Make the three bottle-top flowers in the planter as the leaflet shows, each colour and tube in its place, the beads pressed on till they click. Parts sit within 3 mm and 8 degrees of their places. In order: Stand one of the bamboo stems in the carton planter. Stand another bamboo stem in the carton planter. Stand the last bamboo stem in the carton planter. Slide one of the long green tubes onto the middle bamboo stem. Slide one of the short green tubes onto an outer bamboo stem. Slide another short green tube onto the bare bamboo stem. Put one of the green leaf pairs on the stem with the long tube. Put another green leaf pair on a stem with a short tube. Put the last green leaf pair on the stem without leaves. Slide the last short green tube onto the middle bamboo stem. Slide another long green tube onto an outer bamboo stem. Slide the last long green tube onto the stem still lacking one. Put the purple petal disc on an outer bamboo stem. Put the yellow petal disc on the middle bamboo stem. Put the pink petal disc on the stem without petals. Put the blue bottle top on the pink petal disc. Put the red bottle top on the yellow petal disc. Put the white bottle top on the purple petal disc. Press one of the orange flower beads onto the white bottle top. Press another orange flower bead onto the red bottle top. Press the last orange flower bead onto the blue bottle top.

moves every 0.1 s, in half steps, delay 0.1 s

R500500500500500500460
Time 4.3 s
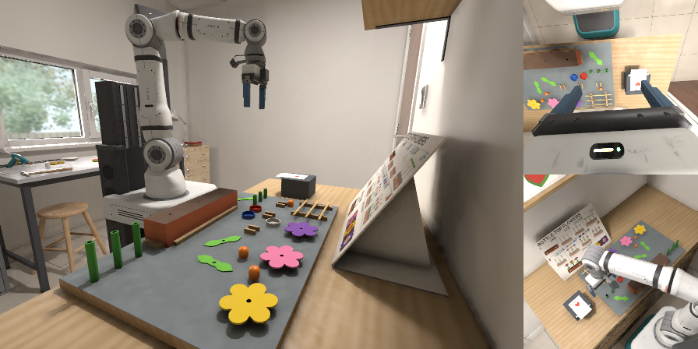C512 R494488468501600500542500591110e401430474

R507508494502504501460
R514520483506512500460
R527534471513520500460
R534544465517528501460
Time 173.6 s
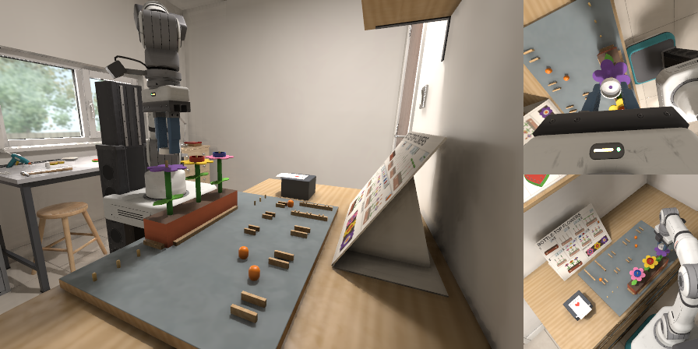C512 R448517381500600500424500565036e414430462

R500508500498500501500
hold
hold
R500500500
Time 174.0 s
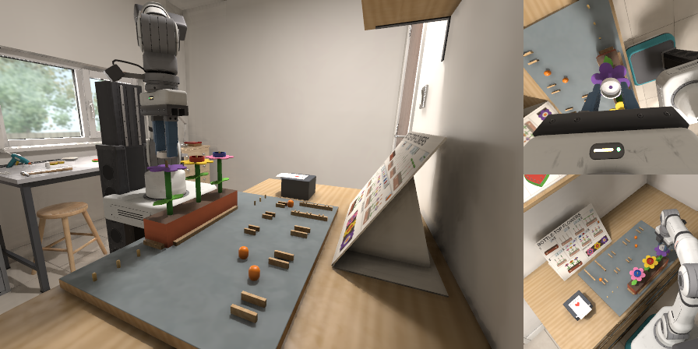C512 R448519381500600499424501565036e414430462

R499504498
R499510498
R500512500
R500510500
R500508500
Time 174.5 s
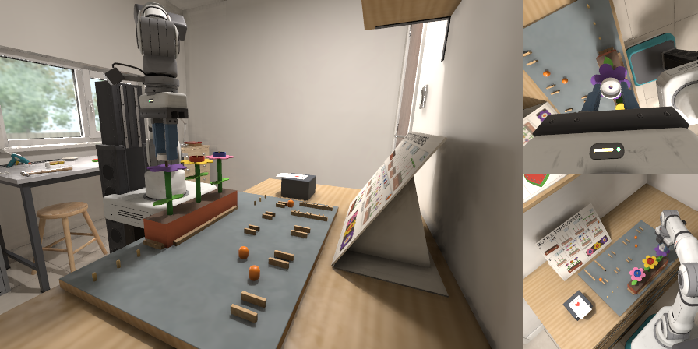C512 R448520380500600499424500565036e415430461

R500508500
R500510500
R500510500
R500512500
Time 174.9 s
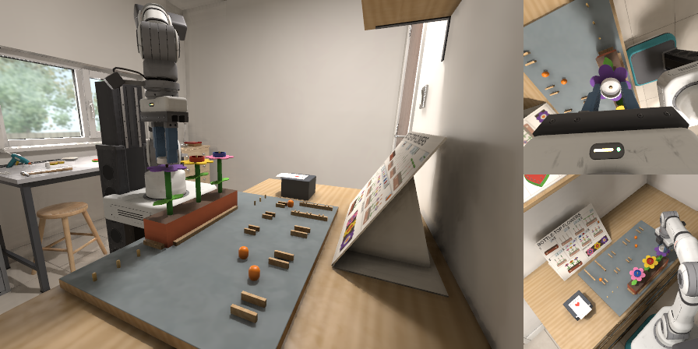C512 R448522380500600499424501565036e415430461

R501512502
hold
hold
hold
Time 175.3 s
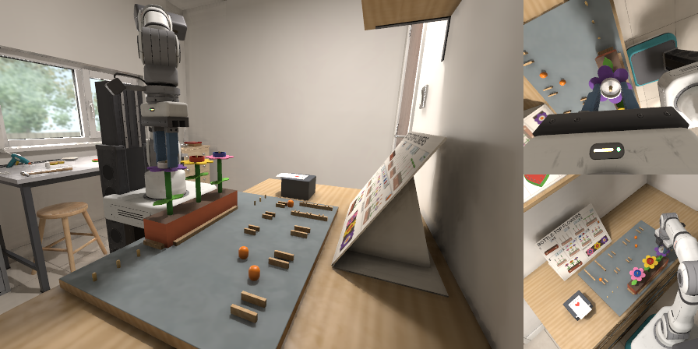C512 R448524381500600499424501565036e415430460

R500500500500500500513
hold
hold
hold
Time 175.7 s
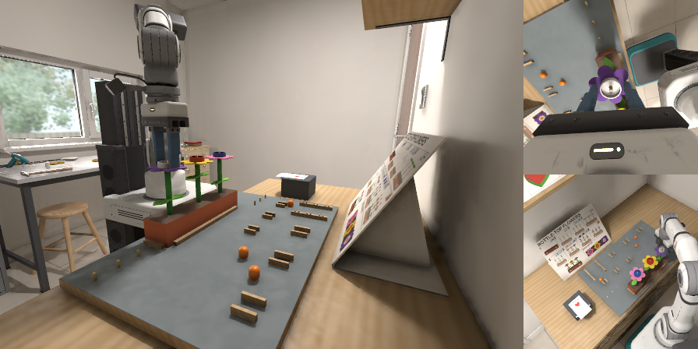C512 R448524381500600499424501565049e415430460

R500486500
R500462500
R508450493
R527454479
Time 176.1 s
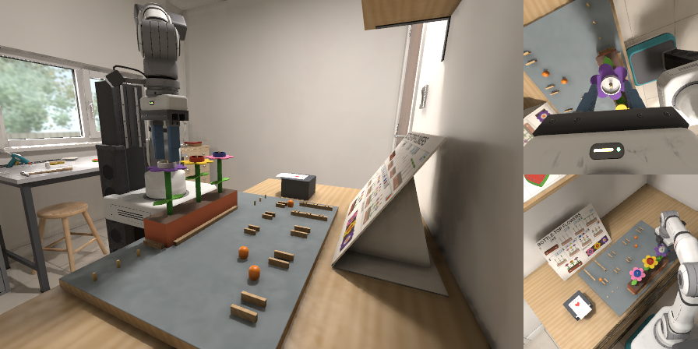C512 R448520381500600499424501565049e415430461

R549480461
R568510447
R578534439500500500484
R581544436
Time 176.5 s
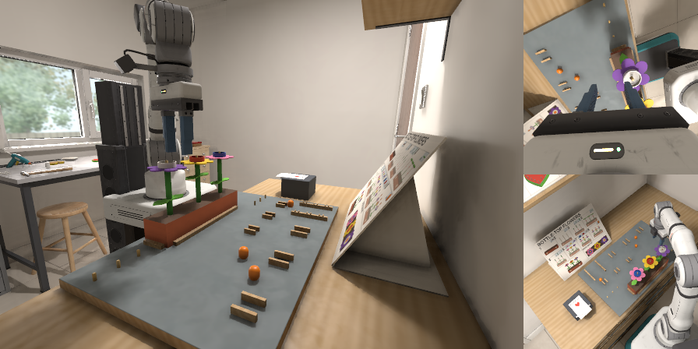C512 R459517372500600499424500565049e419431454

R579546437
R579546437
R579548437
R580548439
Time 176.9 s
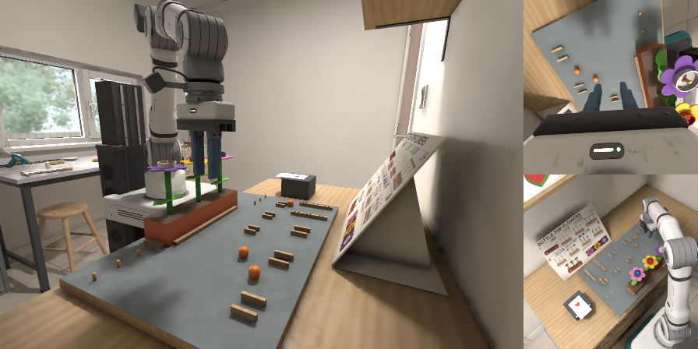C512 R476526359500600500424500565033e430438438

R576552440
R573558443
R564568450
R549578461
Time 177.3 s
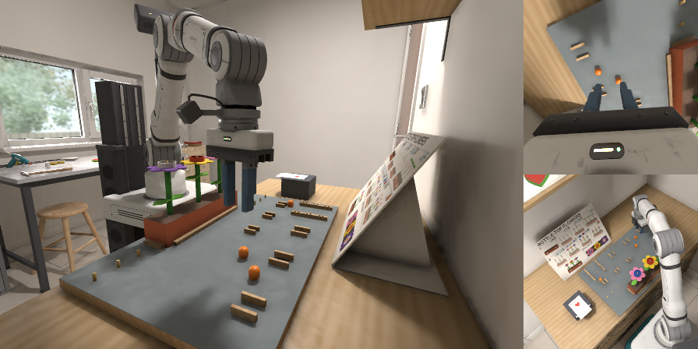C512 R491538347500600500424500565033e442449423

R530578474
R513566488
R503546497
R498528501
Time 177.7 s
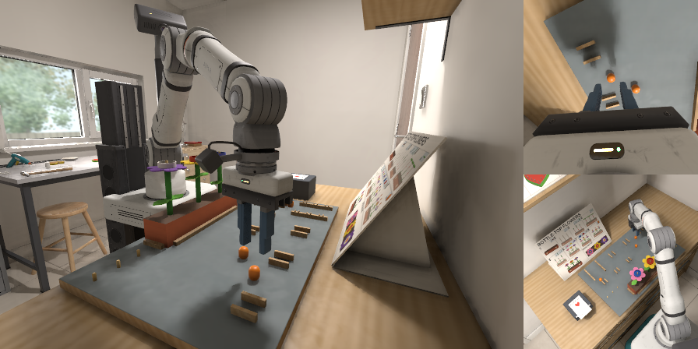C512 R497552343500600499424500565033e449458414

R498514501
hold
hold
hold
R500516500
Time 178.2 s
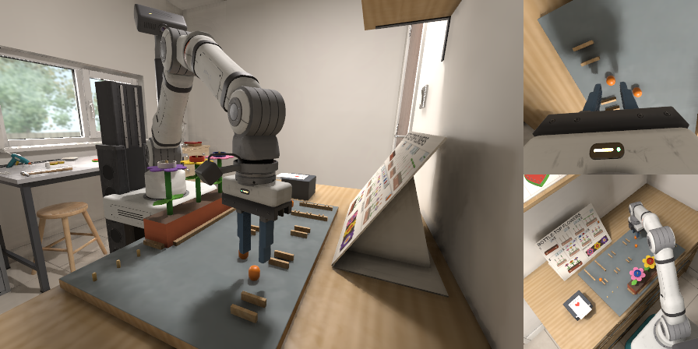C512 R497555343500600499424501565033e449459414

R500532500
R501538502502500499500
R500532500
R500522500
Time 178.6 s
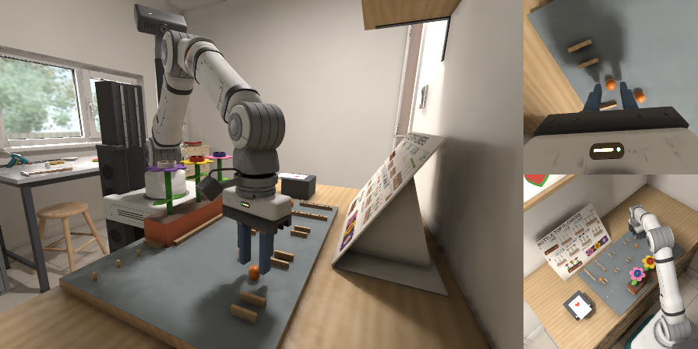C512 R497561343500600500424500565033e450461412

R500514500
hold
hold
R500498500500500500476
hold
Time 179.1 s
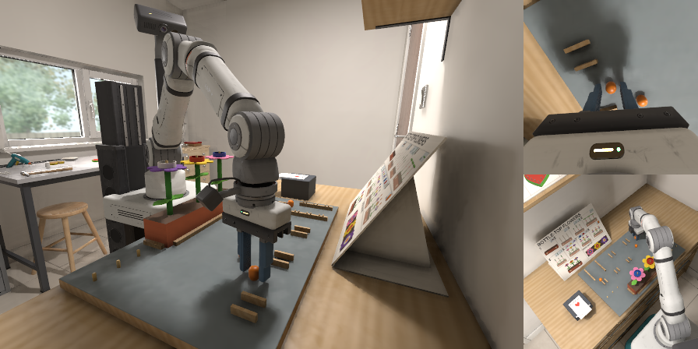C512 R497564343500600500424500565033e451462411

hold
hold
hold
hold
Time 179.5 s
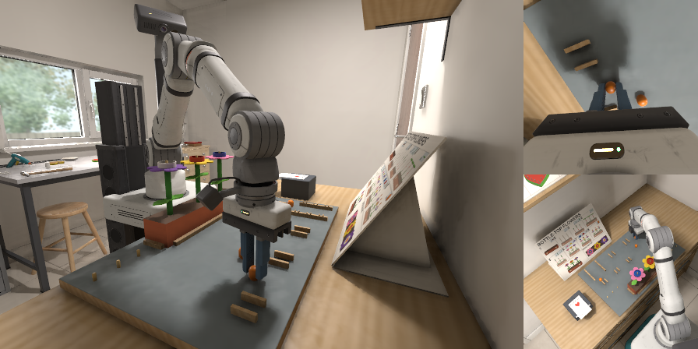C512 R497564343500600500424500565019e451462411

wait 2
R500476500500502500500
R498448501
R495418504500504500500
R488404510500508500500
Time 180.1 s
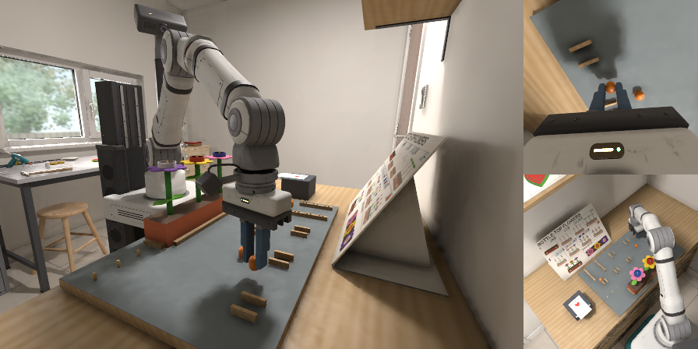C512 R497557343500600500424501566019e450461413

R477400519500510500500
R461404530500512500500
R447416541502512499500
R436428550502510499500
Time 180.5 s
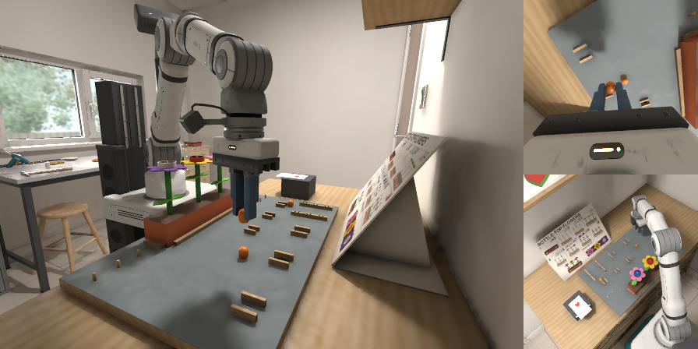C512 R491537348501600499430501571019e444451421

R427442555501510502500
R422452561501510502500
R421460563501508502500
R419464564502508501500
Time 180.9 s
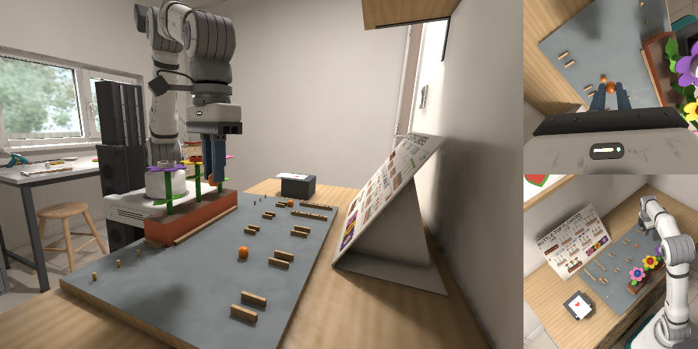C512 R476525359501600499435501576019e433440434

R419464564502510499500
R418466562500510500500
R422468561501508502500
R427472555501508502500
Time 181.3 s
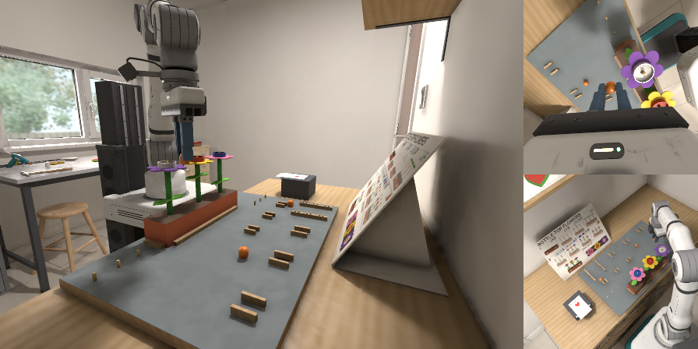C512 R459518372501600499440501580019e421433450

R442486544502506501500
R459498531502504501500
R479508514501502502500
R493510504
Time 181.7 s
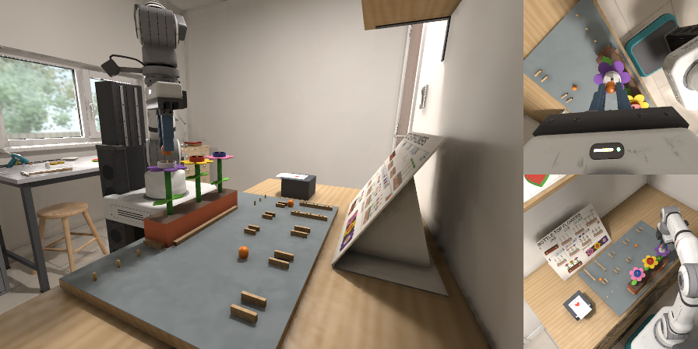C512 R448516380501600500443500582019e414430462

hold
hold
R502500499
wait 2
R500504500
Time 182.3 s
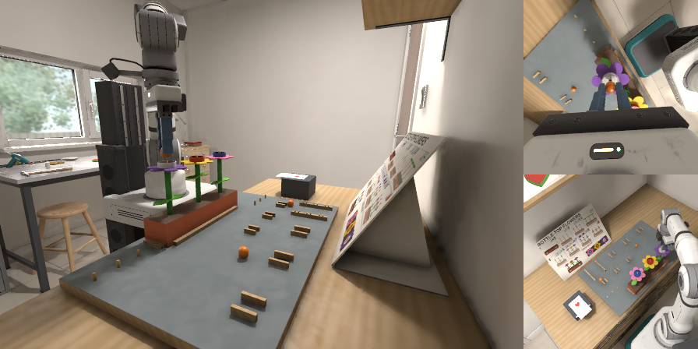C512 R448517381500600500443500582019e414430462

R500510500
R500512500
R500510500
R500508500
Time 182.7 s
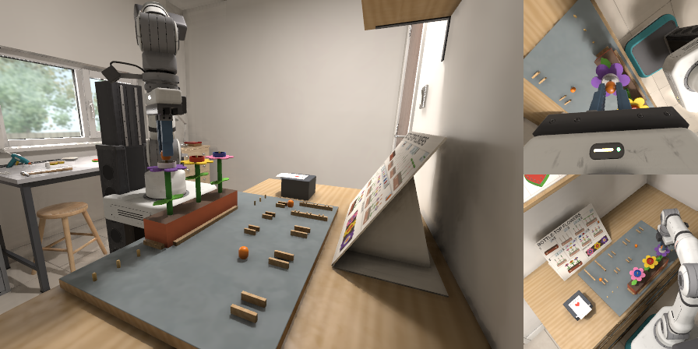C512 R448519381500600500443500582019e414430462

R500508500
R500510500
R500510500
R500510500
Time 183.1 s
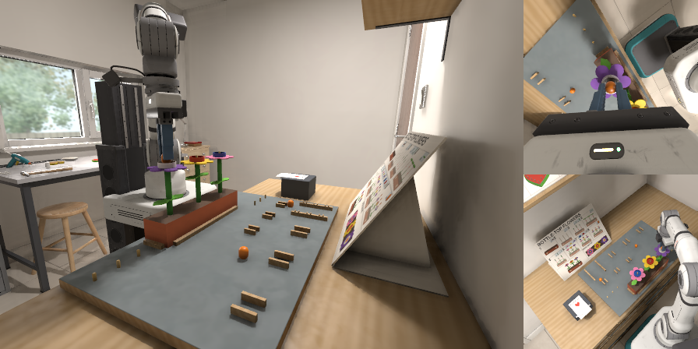C512 R448521381500600500443500582019e415430461

R500510500
R501508502
hold
hold
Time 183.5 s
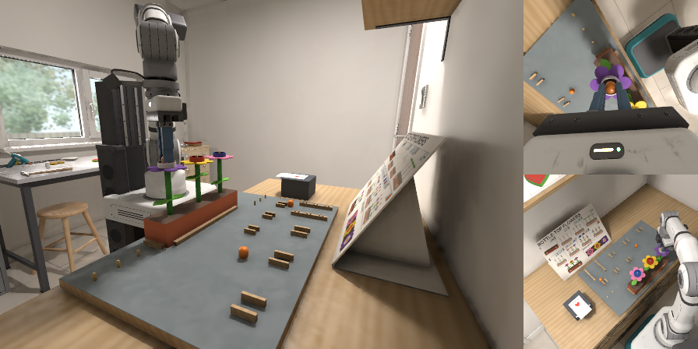C512 R448522381500600500443500582019e415430461

hold
R500504500
R500500500500500500512
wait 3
R500496500
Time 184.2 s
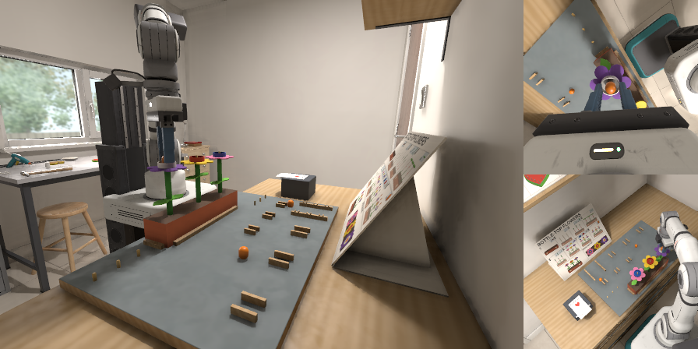C512 R448522381500600500443500582031e415430461

R502480499
R511464495500502500500
R540468480500504500500
R571484465500508500503
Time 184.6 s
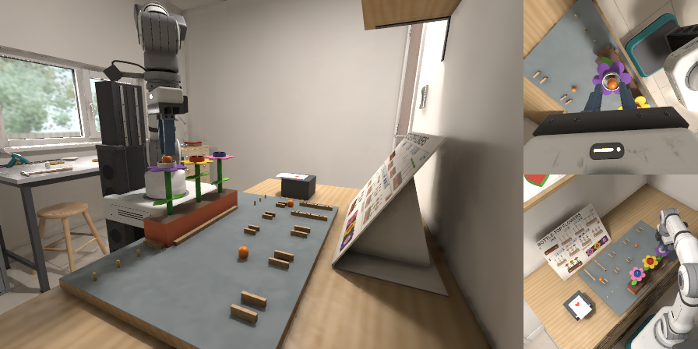C512 R449517380500600499444501583031e415430462

R590500453500510500500
R598506450500510500500
R598518450500510500500
R596530451499512498500
